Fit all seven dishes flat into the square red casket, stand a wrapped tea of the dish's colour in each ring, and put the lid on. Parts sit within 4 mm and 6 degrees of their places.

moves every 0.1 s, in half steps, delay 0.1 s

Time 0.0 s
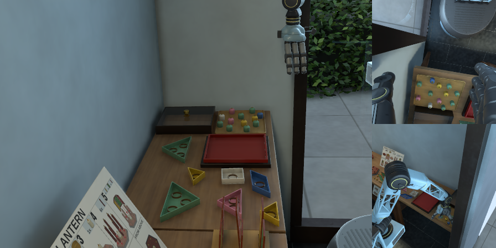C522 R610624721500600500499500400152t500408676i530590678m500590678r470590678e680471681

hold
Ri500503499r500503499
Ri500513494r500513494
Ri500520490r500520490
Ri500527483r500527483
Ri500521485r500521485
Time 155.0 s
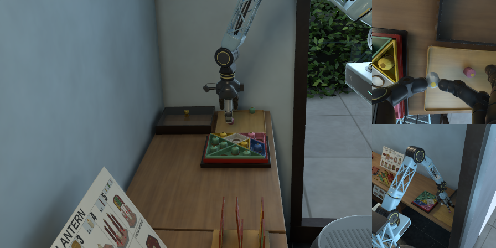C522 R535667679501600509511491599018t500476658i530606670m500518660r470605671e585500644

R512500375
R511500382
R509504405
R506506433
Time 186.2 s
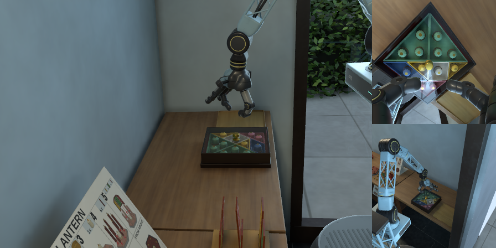C522 R536643634492599509441488580045t500465658i530622660m500533660r470621660e608484605

hold
Rr500501499
hold
hold
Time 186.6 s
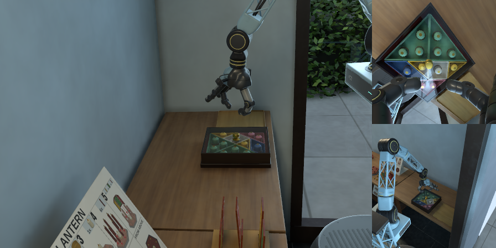C522 R536642634493599510441488580045t500465658i530622660m500533660r470625657e609483605

hold
R500502500
hold
hold
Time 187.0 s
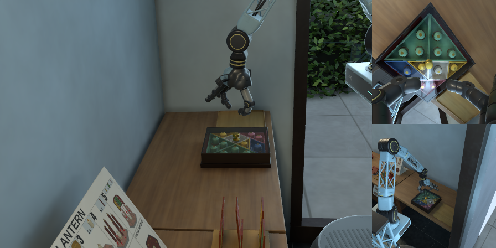C522 R536642634493599510441488580045t500465658i530622660m500533660r470625657e609483605

hold
hold
hold
hold
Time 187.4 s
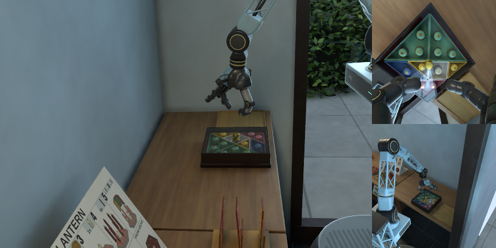C522 R536642634493599510441488580045t500465658i530622660m500533660r470625657e609483605

hold
hold
hold
hold
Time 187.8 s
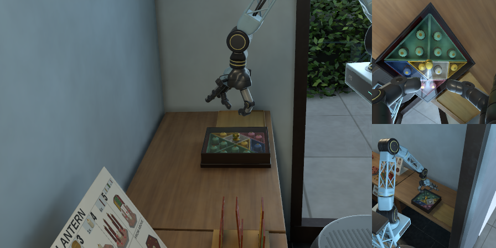C522 R536642634493599510441488580045t500465658i530622660m500533660r470625657e609483605

hold
hold
hold
hold
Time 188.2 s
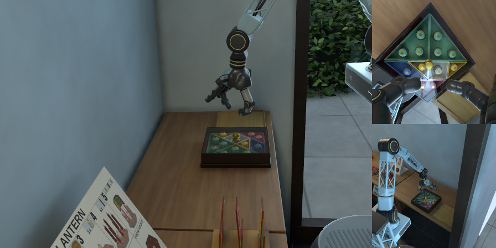C522 R536642634493599510441488580045t500465658i530622660m500533660r470625657e609483605

hold
hold
hold
hold
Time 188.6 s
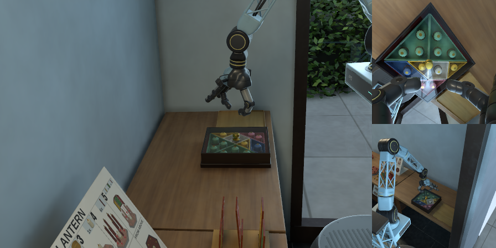C522 R536642634493599510441488580045t500465658i530622660m500533660r470625657e609483605

done
